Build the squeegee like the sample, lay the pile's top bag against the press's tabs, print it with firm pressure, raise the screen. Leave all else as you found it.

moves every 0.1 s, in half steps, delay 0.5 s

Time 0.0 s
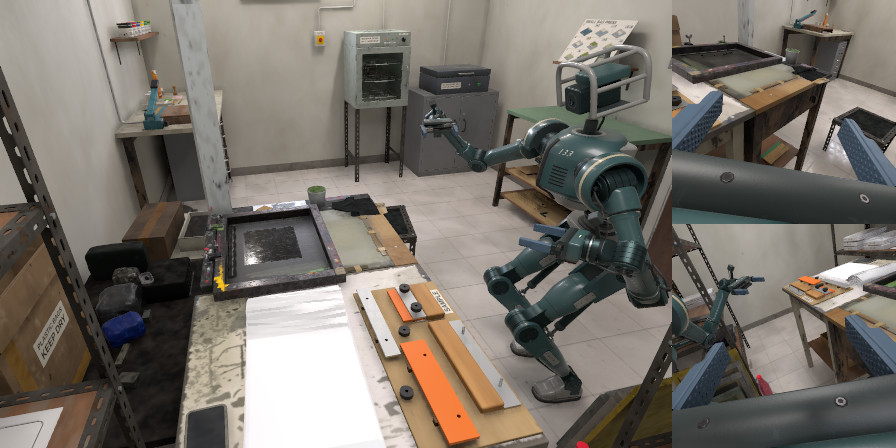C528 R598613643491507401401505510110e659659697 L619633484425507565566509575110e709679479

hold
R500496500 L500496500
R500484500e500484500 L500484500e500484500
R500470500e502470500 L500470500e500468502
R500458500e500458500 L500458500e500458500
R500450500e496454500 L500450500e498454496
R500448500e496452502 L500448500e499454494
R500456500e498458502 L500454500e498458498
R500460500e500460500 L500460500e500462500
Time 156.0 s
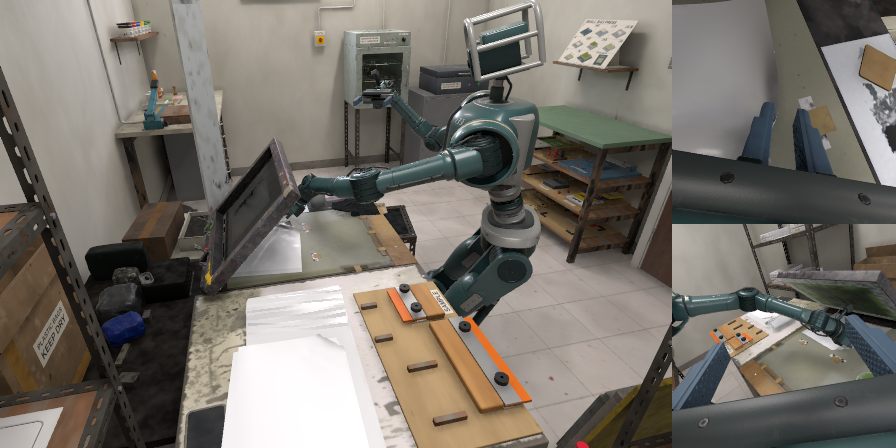C528 R528583648462507408408505539110e603628680 L441668580433572521528498596020e517607510

L580466485497510494500
L568472488496508496500e504474464
L551480492498506496500e502478478
L527490495e504494484
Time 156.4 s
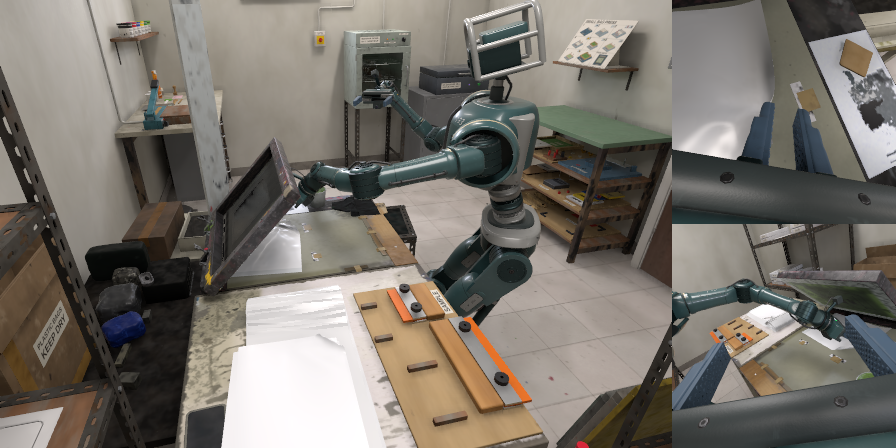C528 R528583648462507408408505539110e603628680 L453660578436573523531498595020e516601499

Le500498498
L500502500
hold
hold
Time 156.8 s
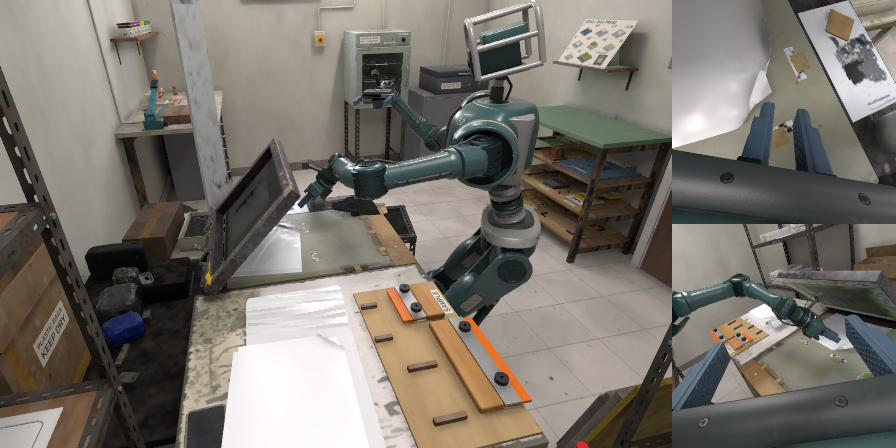C528 R528583648462507408408505539110e603629680 L469653575440576525537499593020e517597490

hold
hold
L500500502
hold
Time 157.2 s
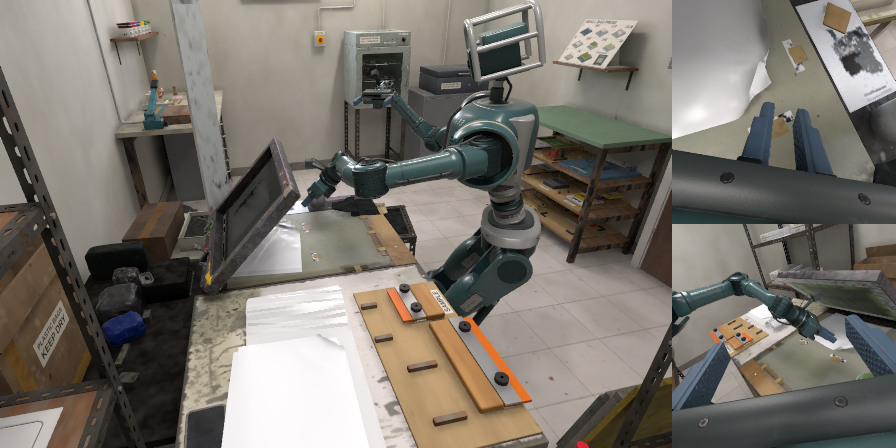C528 R528583648462507408408505539110e603629680 L469653575440576525538499593020e517596490

hold
L496502498498500500503
L477514493498504496500
L457528487497510492500
L443538484495514489500
L440542483493514489500
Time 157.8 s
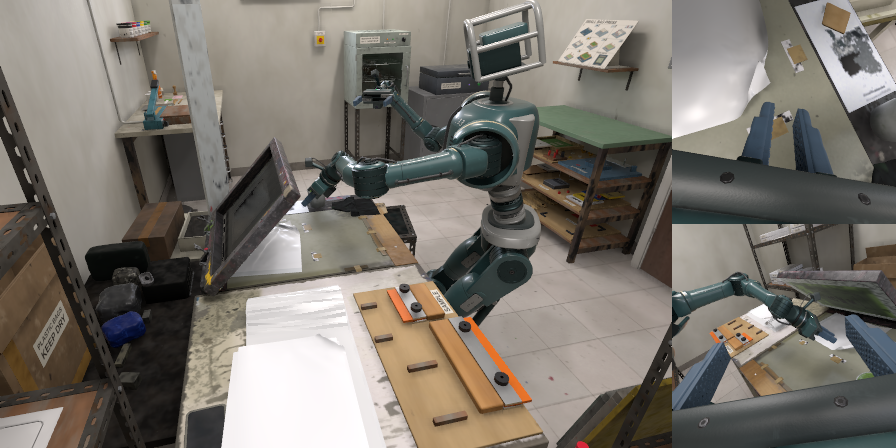C528 R528583648462507408408505539110e603629680 L469653575441576525537499593020e517596490

L441540483495514489500
L449538484497512492500
L465536492496506496500
L480532502498502498500
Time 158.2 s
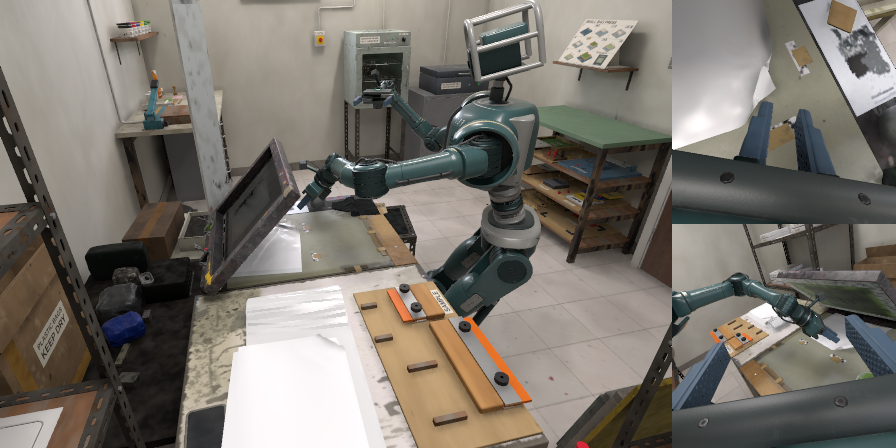C528 R528583648462507408408505539110e603629680 L462657573445580526542499591023e517597491

L493530505
L498526504
L502526504
L502526502
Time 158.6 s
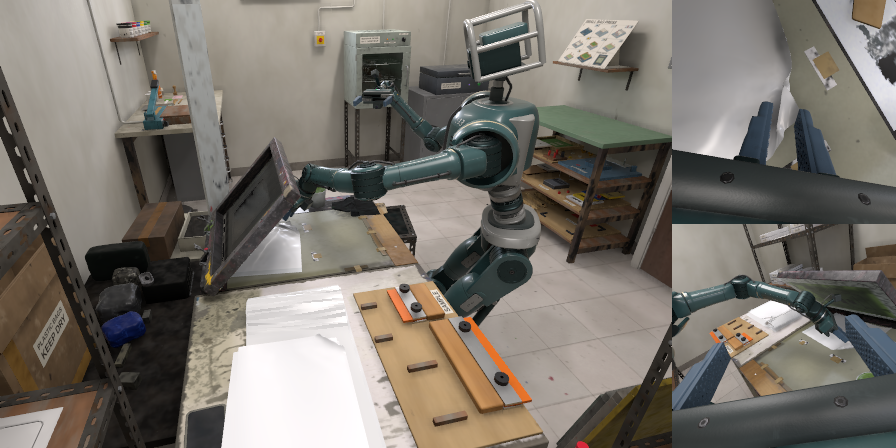C528 R528583648462507408408505539110e603629680 L450667570454584528550498586023e517601496

L500522500
L500520500
hold
L502514498
